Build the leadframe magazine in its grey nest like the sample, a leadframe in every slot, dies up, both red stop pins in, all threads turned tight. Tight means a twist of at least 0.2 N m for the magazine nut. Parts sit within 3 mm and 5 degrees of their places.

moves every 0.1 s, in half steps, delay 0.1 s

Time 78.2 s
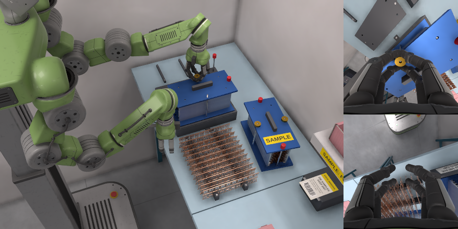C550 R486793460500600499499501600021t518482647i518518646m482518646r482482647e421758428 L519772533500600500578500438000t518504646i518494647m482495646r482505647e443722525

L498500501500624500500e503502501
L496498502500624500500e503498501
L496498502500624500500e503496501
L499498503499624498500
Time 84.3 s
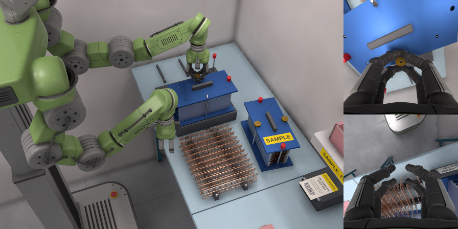C550 R486793460500600499499501600021t518482647i518518646m482518646r482482647e421757428 L519772533500600500402500519000t518503645i518496646m482497645r482505646e444730525

L496496502500616500500t500489494
L496498502500616500500
L498498501500616500500
Re503502501 L498496501500616500500e498468501
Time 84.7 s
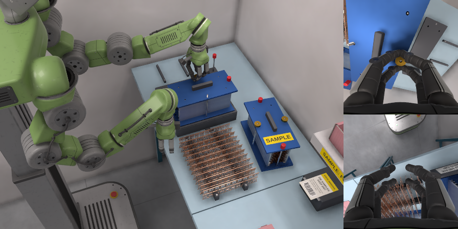C550 R486793460500600499499501600021t518482647i518518646m482518646r482482647e421757428 L519772533500600500449500586000t519503645i518496647m482498645r482505646e443726525

L498498501500618500500e498480501
L498498501500618500500i500520489
L498498501500616500500e503502501
L498498501499616498500
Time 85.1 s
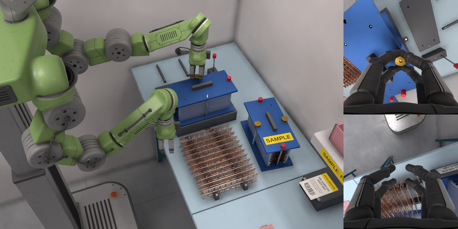C550 R486793460500600499498501600021t518482647i518518646m482518646r482482647e421758428 L519772533500600500529500596000t519503645i518495647m482498645r482505646e443722525

L497498499499618498500e500502500
L497498499500618500500e502500499
L498498501500616500500e503502501
L498498501500616500500r500481490e503500501
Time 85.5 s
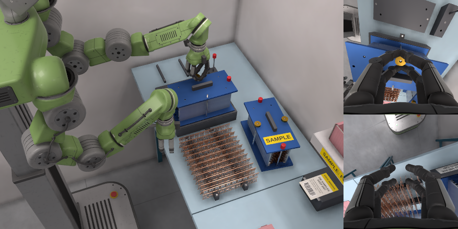C550 R486793460500600499499501600021t518482647i518518646m482518646r482482647e421758428 L519772533500600500591500542000t519503645i518494647m482498645r482505646e443722525

L496498500499618498500e500502500
L496498500499618498500
L496498502500616500500e503496501
Re500492500 L498498501500616500500e504504500
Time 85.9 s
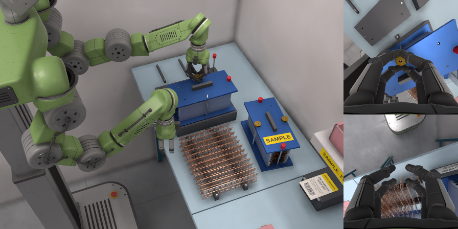C550 R486793460500600499499501600021t518482647i518518646m482518646r482482647e421758428 L519772533500600500592500461000t519503645i518493648m482498645r482506646e443722525

L498498501500618500500
L498498501499618498500e501498502
L498498501499616498500
L498498501500616500500e503498501
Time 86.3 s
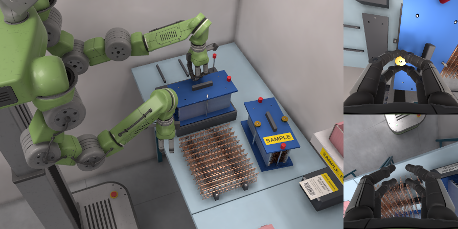C550 R486793460500600499499501600021t518482647i518518646m482518646r482482647e421757428 L519772533500600500533500406000t519503645i518493648m482498645r482506647e443721525

L498498501500592500500
L497498499500548500500
Lt500490496i500519490m500514493r500481491
Lt500492497i500516492m500511495r500484493
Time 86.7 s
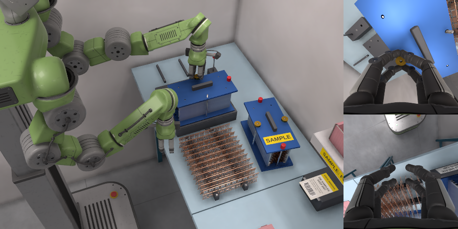C550 R486793460500600499498501600021t518482647i518518646m482518646r482482647e421757428 L519771533500600500472500404000t519503645i518493648m482498645r482508647e442721525

Lr500484492
Li500517492m500512494
hold
L498500501
hold
L496500500
hold
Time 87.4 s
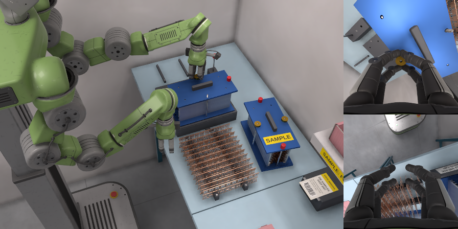C550 R486793460500600499499501600021t518482647i518518646m482518646r482482647e421757428 L519771533500600500472500404000t519504646i518493648m482497645r482508647e442721525

hold
L497500499500496500500
L497500499500482500500t499496497i500512493m500507496r500489494
L497500499500444500500t499504499i500501497m500496499r500498497
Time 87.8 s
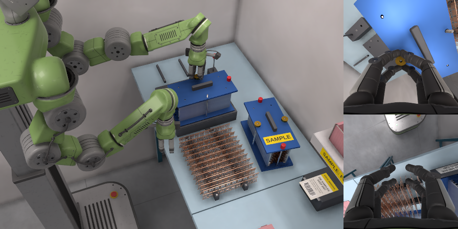C550 R486793460500600499499501600021t518482647i518518646m482518646r482482647e421757428 L519772533500600501474501403000t519504646i518493648m482497645r482508647e442721525

L497498499500406500500t500510501i500494499m500490501r500505499
L497498499500386500500t500509501i500493500m500490501r500506500
L497498499500382500500
L497500499500382500500
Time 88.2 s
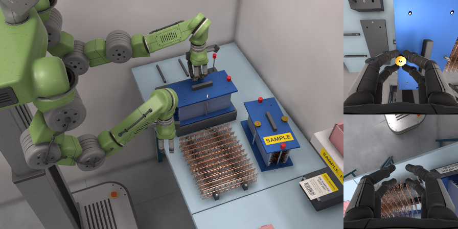C550 R486793460500600499499501600021t518482647i518518646m482518646r482482647e421757428 L519772533500600500539500408008t519513647i518488647m482488646r482512646e443724525

L497498499500382500500
L497498499501382502500
L498498501501382502500
L498498501500382500500
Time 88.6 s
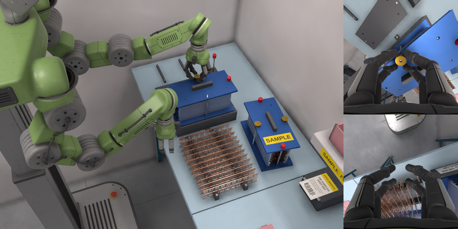C550 R486793460500600499499501600021t518482647i518518646m482518646r482482647e421757428 L518772532499600500595501468012t519514647i518486647m482486646r482514647e444728525

L498498501500380500500e504508503
L497498499500382500500
L497498499501382502500e504500500
L496500500501382502500e503498501
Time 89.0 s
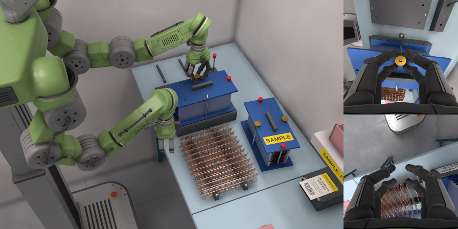C550 R486793460500600499499501600021t518482647i518518646m482518646r482482647e421757428 L519772533499600499581501559012t519514647i518486647m482486646r482514647e445731525

L498498501500382500500e502496499
L497500499500382500500e503502501
L497498499500380500500e504502500
L497498499501380502500e502500499
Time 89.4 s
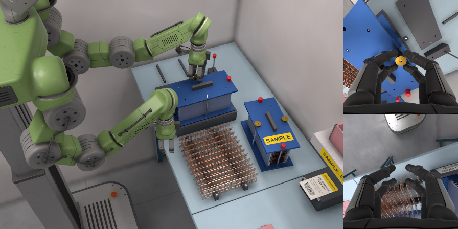C550 R486793460500600499499501600021t518482647i518518646m482518646r482482647e421757428 L519772532500600499520501598012t519514647i518486647m482486646r482514647e445731525

L497498499500382500500e503500501
L497498499500382500500e502500499
L496498502500382500500e501500502
L496498502500382500500e503500501
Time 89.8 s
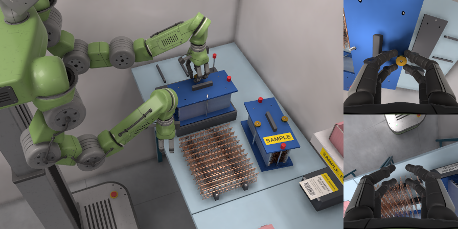C550 R486793460500600499499501600021t518482647i518518646m482518646r482482647e421757428 L519772532500600499439501580012t519514647i518486647m482486646r482514647e445731525

L496500500500380500500e503500501
L497500499500380500500e502500499
L497500499500382500500
L497498499500382500500e504502500
